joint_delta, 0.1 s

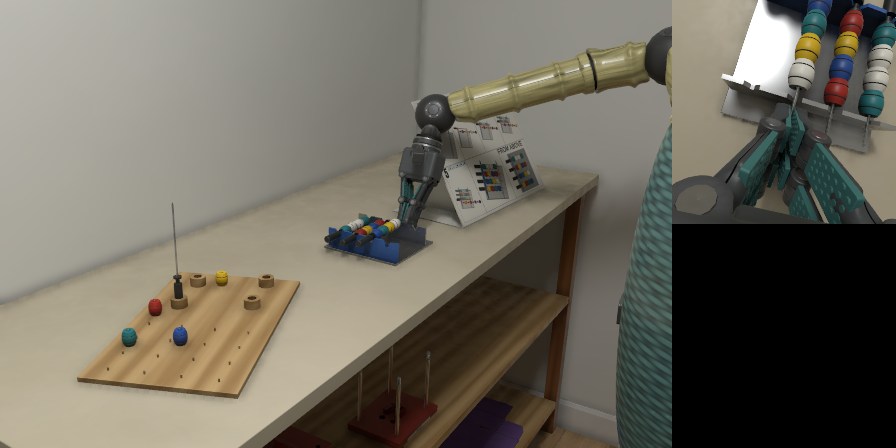R joints 133 67 34 100 -51 -62 108, 700 -446 41, 4 43 -90, 100 -8 1, 2. Torso joints 558. Base. Camera 97 914 541, 47 -82 -33, -87 -50 1

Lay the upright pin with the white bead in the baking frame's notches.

R492501501501497507498499 B500500500
